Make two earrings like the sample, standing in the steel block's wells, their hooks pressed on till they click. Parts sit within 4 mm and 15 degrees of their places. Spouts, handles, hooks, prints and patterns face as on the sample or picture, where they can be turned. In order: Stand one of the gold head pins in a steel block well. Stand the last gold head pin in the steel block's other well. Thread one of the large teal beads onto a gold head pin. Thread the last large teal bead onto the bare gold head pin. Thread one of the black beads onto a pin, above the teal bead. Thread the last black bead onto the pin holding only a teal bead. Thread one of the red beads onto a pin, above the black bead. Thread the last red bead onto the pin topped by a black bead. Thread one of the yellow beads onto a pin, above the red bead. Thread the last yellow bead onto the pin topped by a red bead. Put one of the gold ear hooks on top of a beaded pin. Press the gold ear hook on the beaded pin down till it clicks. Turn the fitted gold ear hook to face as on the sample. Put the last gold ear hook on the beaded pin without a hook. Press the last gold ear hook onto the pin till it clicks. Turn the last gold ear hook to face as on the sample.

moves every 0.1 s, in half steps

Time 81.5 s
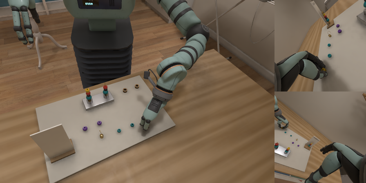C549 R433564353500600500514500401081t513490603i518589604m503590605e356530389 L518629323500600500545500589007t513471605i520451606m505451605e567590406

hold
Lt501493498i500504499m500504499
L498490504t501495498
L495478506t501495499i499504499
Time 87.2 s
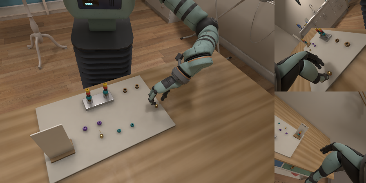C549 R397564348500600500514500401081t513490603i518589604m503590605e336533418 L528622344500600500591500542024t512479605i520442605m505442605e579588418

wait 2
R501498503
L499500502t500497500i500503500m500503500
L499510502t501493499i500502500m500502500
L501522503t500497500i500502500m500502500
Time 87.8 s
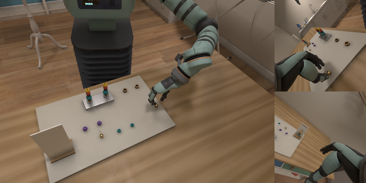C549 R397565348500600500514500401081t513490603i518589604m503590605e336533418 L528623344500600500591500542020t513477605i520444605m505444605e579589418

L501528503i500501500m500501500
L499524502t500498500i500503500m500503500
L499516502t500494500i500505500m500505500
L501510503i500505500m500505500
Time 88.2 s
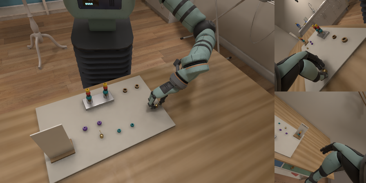C549 R397565348500600500514500401081t513490603i518589604m503590605e336533418 L528629344500600500591500542014t513474605i520447605m505447605e578592419

Lt500494500i500505500m500505500
Lt500494500i500505500m500505500
Lt500498500i500506500m500506500
Lt500497499i499501499m500501499
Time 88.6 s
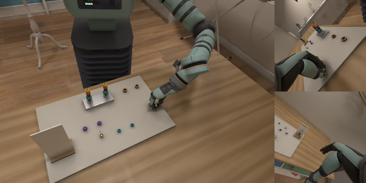C549 R397564348500600500514500401081t513490603i518589604m503590605e336533418 L528630344500600500591500542006t513470606i521452606m505451606e577592419

Lt500493497i499502499m500502498
hold
hold
Lt500495499m500503499
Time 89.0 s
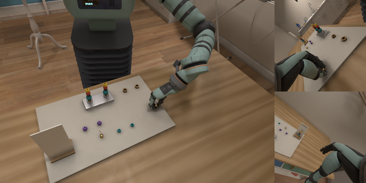C549 R397565348500600500514500401081t513490603i518589604m503590605e336533418 L528630344500600500591500542005t513468604i520451606m505451605e577592419

L499496502500498500500
L499490502500492500500
L499482502500482500500
L488478503500470500500
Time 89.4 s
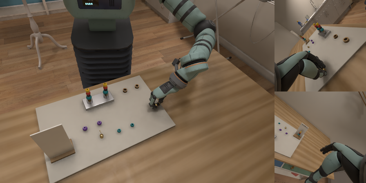C549 R397565348500600500514500401081t513490603i518589604m503590605e336533418 L528628344500600500587500548005t513469605i520451606m506451606e578591420

L472474507500458500500
L455468510500440500500
L439466511500424500500e492494485
L430464511500416500500e475500464
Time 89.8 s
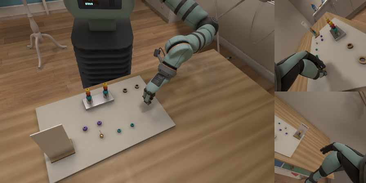C549 R397564348500600500514500401081t513490603i518589604m503590605e336533418 L518622346501600500558499581005t513469605i520451606m506451606e579589419

L429460510499414502500e459496442
L427462509499412502500e440490427
L427462509499412502500e422480413
L428462512499412502500
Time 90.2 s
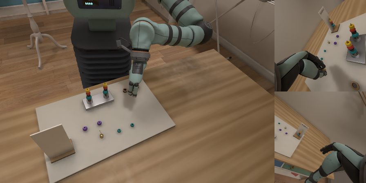C549 R397564348500600500514500401081t513490603i518589604m503590605e336533418 L502614348500600500496500600005t513469605i520451606m506451606e567587404

L430464511500414500500
L442468510500430500500e417404424
L456474508500448500500e435388446
L465478508500454500500e437382461
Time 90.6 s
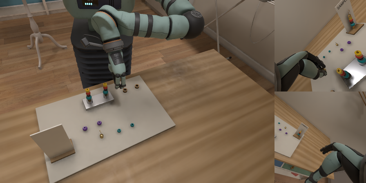C549 R396565348500600500514500401081t513490603i518589604m503590605e337533418 L489609349500600500446500584005t513469605i520451606m506451606e549567387

L463480511502456501500e416330475
L464480509502454501500e380286500
L467474504500454500500e367314527
L478476500498466499500e399396529
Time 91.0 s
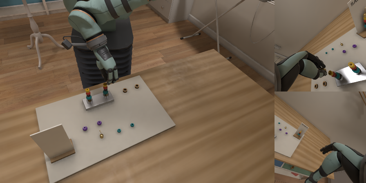C549 R397565348500600500514500401081t513490603i518589604m503590605e336534418 L481606351500600501421500561005t513469605i520451606m506451606e525528387

L488480501497480501500e439452520
L497492501499490502500e473482509
hold
hold
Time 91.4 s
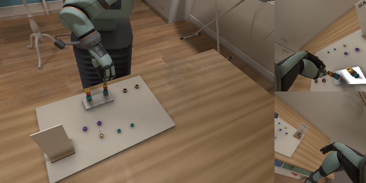C549 R397565348500600500514500401081t513490603i518589604m503590605e337534418 L479603350500600500415500553005t513469605i520451606m506451606e517521390

hold
L500496504
hold
hold
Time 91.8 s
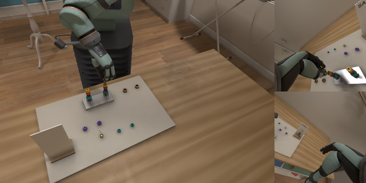C549 R396565348500600500514500401081t513490603i518589604m503590605e337534418 L479603351500600500415500553005t513469605i520451606m506451606e517521390

hold
hold
hold
hold
L503498504
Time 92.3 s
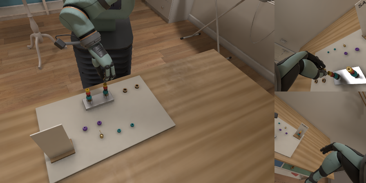C549 R397565348500600500514500401081t513490603i518589604m503590605e337534418 L479603350500600500415500553005t513469605i520451606m506451606e517521390

hold
hold
hold
L500504504t501495498
L497510505
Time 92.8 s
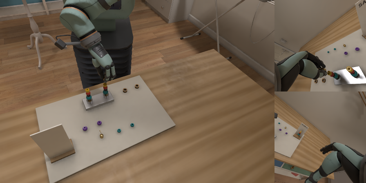C549 R397565348500600500514500401081t513490603i518589604m503590605e337534418 L479604351500600500415500553005t513469605i520451606m506451606e517522390

L498512504
L501510503
L501508503e492504498
L503506504e489502499
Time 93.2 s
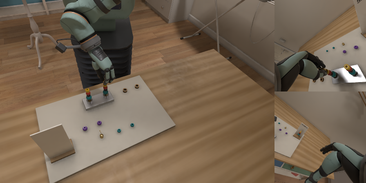C549 R397565348500600500514500401081t513490603i518589604m503590605e337533418 L478607351500600500415500553005t513469605i520451606m506451606e515523389

hold
hold
L502496501
hold
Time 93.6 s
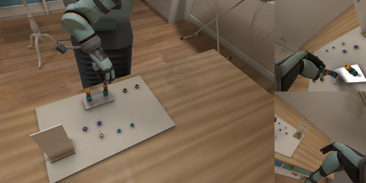C549 R397565348500600500514500401081t513490603i518589604m503590605e337533418 L478608351500600500415500553005t513469605i520451606m506451606e515523389

hold
L501498503t500496499m500502499
Lt500499500i500501500m500501500
Lt500501500i500499500m500499500
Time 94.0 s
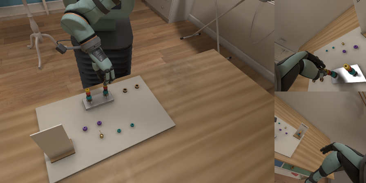C549 R397565348500600500514500401081t513490603i518589604m503590605e337533418 L478608351500600500415500553006t513470605i520451606m506451606e515523389

L503498504t500501500i500498500m500498500e492496503
Lt500502500i500497500m500498500e487492505
Lt500502500i500497500m500497500
Lt500506500i500495500m500495500
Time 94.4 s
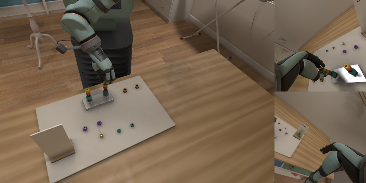C549 R397565348500600500514500401081t513490603i518589604m503590605e337533418 L478608351500600500415500553011t513472605i520448606m506448606e513521390

L502496501e495498502
L502484501500502500500
L501472503500508500500m500499500
L503466504500528500500
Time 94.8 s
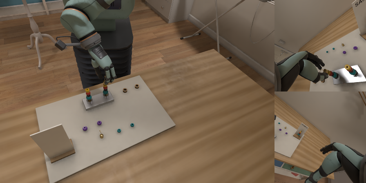C549 R397565348500600500514500401081t513490603i518589604m503590605e337533418 L478604351500600500418500558019t513476605i520444606m506444606e514519391

L503466504500550500500
L505474503500566500500
L505482503500576500500
L503490504500580500500i500501500e601542493
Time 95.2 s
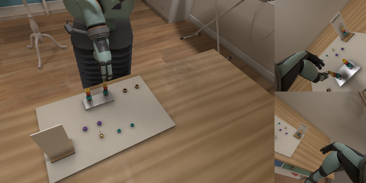C549 R397564348500600500514500401081t513490603i518589604m503590605e337533418 L479599351501600500458500591019t513476605i520444606m506444606e528518392

L503494504500580500500
L504498502501580503500
L504498502501580503500
L503500504500580500500
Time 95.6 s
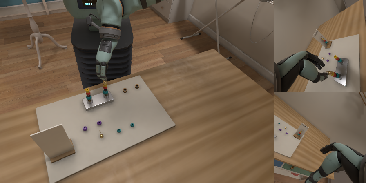C549 R397565348500600500514500401081t513490603i518589604m503590605e336533418 L479599351501600500519500598019t513476605i520445606m506444606e549529393

L503504504500580500500
L504510502501578503500
L504514502501572503500
L502518501501550503500
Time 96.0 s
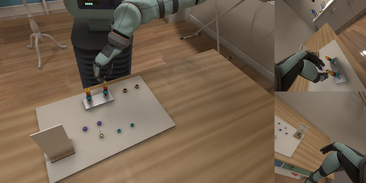C549 R397565348500600500514500401081t513490603i518589604m503590605e336533418 L480602351500600500568500574019t513476605i520445606m506444606e561538396

L502518501501526503500
L501512503500510500500
hold
hold
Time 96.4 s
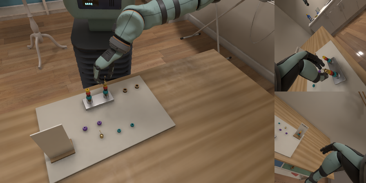C549 R397565348500600500514500401081t513490603i518589604m503590605e336533418 L479605351500600499573500568019t513476605i520445606m506444606e562541396

hold
hold
Lt500494500i500507500m500506500
L499498502
Lt500494500i500507500m500506500
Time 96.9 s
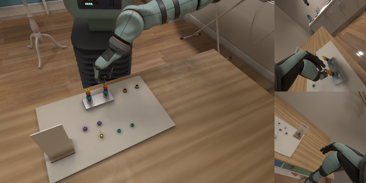C549 R397565348500600500514500401081t513490603i518589604m503590605e336533418 L479605351500600500573500568009t513472605i520451606m506449606e562541396

Lt500494499i500507499m500506499
Lt500494499i500507499m500506499
L501500503t500495500m500506500
L501502503t500496500m500505500
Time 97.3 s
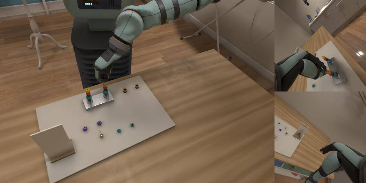C549 R397565348500600500514500401081t513490603i518589604m503590605e336533418 L479605351500600500573500568000t513466604i521457605m506456605e561541396

L503504504t500496500
L503506504t500497499i499503500m500502499e496498498
L501510503t500496498m499502499e499504497
L501514503t500496498i499503499e495508496
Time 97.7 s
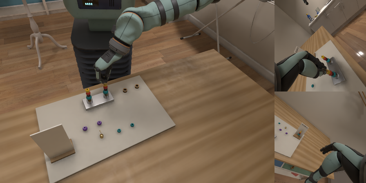C549 R397565348500600500514500401081t513490603i518589604m503590605e336534418 L479607351500600499573501568000t513465604i520459605m505459604e561541396

L502516501e498514495
L504518502e498516495
L504520502e500516496
L504522500e495510496
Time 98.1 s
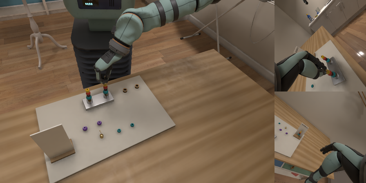C549 R397564348500600500514500401081t513490603i518589604m503590605e337534418 L479607351500600499573501568000t513466604i520459605m505461603e561542395

Le497510496
L504514502
L504506502
L502498501
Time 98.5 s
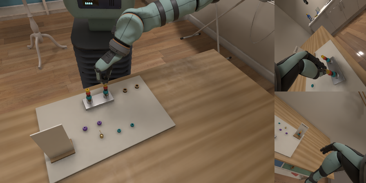C549 R397565348500600500514500401081t513490603i518589604m503590605e337533418 L479607351500600499573500568000t513465604i521458605m505460603e561542395

L501490503t500496499i499502499
L500488504t500501500i500498500m501495501
L500488504t500508500i501490501m501489501
L499488502t500513501i501485501m501485501
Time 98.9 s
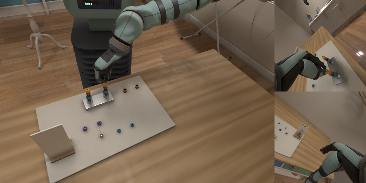C549 R397565348500600500514500401081t513490603i518589604m503590605e336533418 L479605351500600500573500568002t513468604i521454606m505453605e561540396

L499492502500506500500t500513500i501486500m500487500
L499496502500536500500i499491499m500492500
L502498501500568500500t500504500
L503498499500584500500i499499500
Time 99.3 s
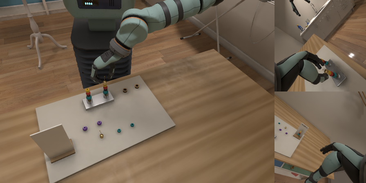C549 R397565348500600500514500401081t513490603i518589604m503590605e336533418 L479605351501600500592499540024t513479604i520443605m506443605e562543395

L502498501500590500500
L500498504501586503500
L500496504501574503500
L500496504499544502500
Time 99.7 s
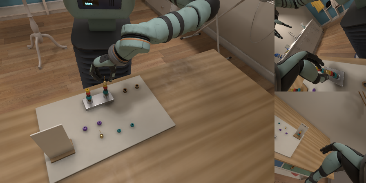C549 R397565348500600500514500401081t513490603i518589604m503590605e336533418 L479604351500600500598501482024t513479605i520443605m506443605e557555391

hold
L501498503
hold
hold
hold
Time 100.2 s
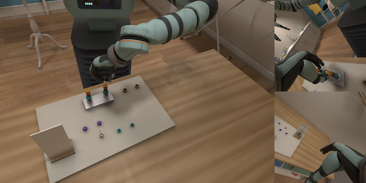C549 R397564348500600500514500401081t513490603i518589604m503590605e336533418 L479605351499600500598500479024t513479605i520443605m506443605e556556390

L504502502t500496500i500503500m500502500
L504508502i500501500m500501500
L504512502t500495499i500502500m500502500
L503512504t500496500i500504500m500504500
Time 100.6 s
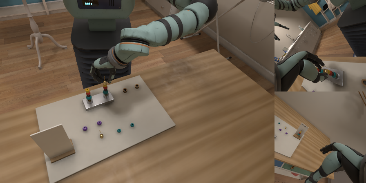C549 R397565348500600500514500401081t513490603i518589604m503590605e336533418 L479607350500600500598500480019t513476604i520444605m506444605e556558390

L501508503t500496500i500505500m500504500
L501504503i500505500m500505500
Lt500496500i500505500m500505500
Lt500496500i500505500m500505500
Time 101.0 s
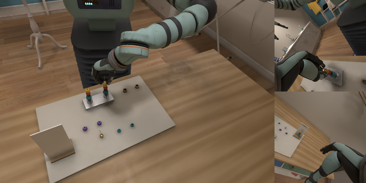C549 R397565348500600500514500401081t513490603i518589604m503590605e336533418 L479608351500600500598500480010t513472604i520450605m506449605e556559390

Lt500496500i500505500m500505500
Lt500501500i500506500m500505500
Lt500497499i499502499m500501499
Lt500494498
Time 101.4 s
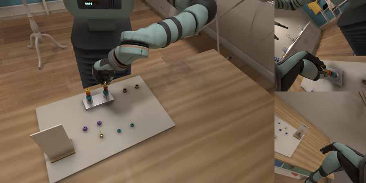C549 R397565348500600500514500401081t513490603i518589604m503590605e336533418 L479608351500600500598500480006t513472605i521454606m506453606e556558390

L501496503t500491498i499502499m500502499
L501494503500498500500i500502499
L501488503500486500500t501494499
L501486503500468500500
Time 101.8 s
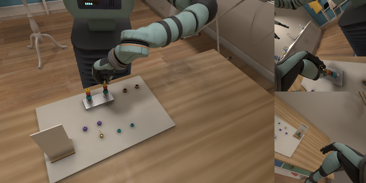C549 R397565348500600500514500401081t513490603i518589604m503590605e336533418 L479607351500600500599500484005t513470605i521453605m506452606e557557391

L504490502500446500500
L504494502500430500500
L503496504500424500500
L501496503500424500500
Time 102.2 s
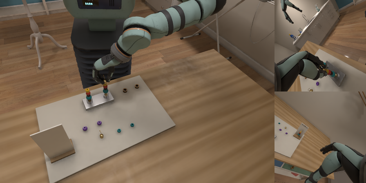C549 R397564348500600500514500401081t513490603i518589604m503590605e336533418 L479606350500600500595500533005t513470605i521453605m506452606e562549395

L501496503500424500500
L499498502500422500500
L499498502500422500500
L501496503500422500500
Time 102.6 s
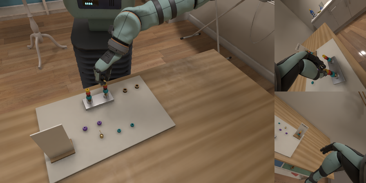C549 R397565348500600500514500401081t513490603i518589604m503590605e336533418 L479607351500600501561499579005t513470605i521453605m506452606e559539395

L502494501498420499500
L502496501498420499500e442470478
L499498502500422500500
L499498502500422500500
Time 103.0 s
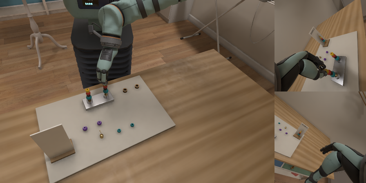C549 R397565348500600500514500401081t513490603i518589604m503590605e337533418 L479606351500600500506500600005t513470605i521453605m506452606e547532391

L501496503498420499500
L503496504500426500500
L503496504500454500500
hold
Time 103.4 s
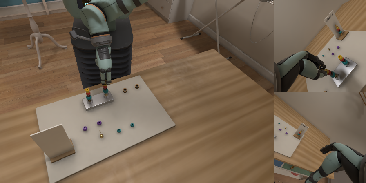C549 R396565348500600500514500401081t513490603i518589604m503590605e337533418 L479606350500600500458500591005t513470605i521453605m506452606e533526389

hold
hold
hold
Lm499504498
